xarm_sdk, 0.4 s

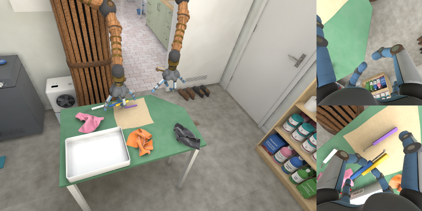R 442 155 928, 0 0 -100, 97 22 0, 22, tips 0 -21 162, 115 0 177, 0 21 162, -115 0 177. L 405 548 969, 0 0 -100, -98 -17 0, 26, tips 0 23 163, 146 0 158, 0 -23 163, -146 0 158. Base. Camera 1378 15 1860, -64 30 -70, 34 94 9
right.set_servo_cartesian([441.7, 155.1, 927.6, 179.9, 0.0, 102.9])
right.set_gripper_position(96)
right.move_thumb(0.0, -20.7, 162.2)
right.move_index(115.2, -0.1, 177.0)
right.move_middle(0.1, 21.0, 162.3)
right.move_ring(-115.5, -0.1, 177.1)
left.set_servo_cartesian([404.5, 547.6, 968.7, -179.9, -0.2, -80.0])
left.set_gripper_position(114)
left.move_thumb(0.0, 22.9, 162.9)
left.move_index(145.5, -0.1, 157.9)
left.move_middle(-0.1, -22.9, 163.0)
left.move_ring(-145.7, 0.1, 157.6)
base.move(0.0, 0.0, 0.0)

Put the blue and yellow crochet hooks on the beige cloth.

right.set_servo_cartesian([438.6, 206.5, 907.6, 179.9, 0.0, 95.2])
right.set_gripper_position(33)
right.move_thumb(0.0, -17.0, 159.7)
right.move_index(115.7, -0.1, 176.9)
right.move_middle(0.1, 14.6, 158.7)
right.move_ring(-116.0, -0.1, 176.9)
left.set_servo_cartesian([405.4, 550.1, 968.7, -179.9, -0.2, -80.0])
left.set_gripper_position(115)
left.move_thumb(0.0, 23.0, 162.9)
left.move_index(145.2, -0.1, 157.7)
left.move_middle(-0.1, -22.6, 162.3)
left.move_ring(-146.5, 0.1, 157.6)
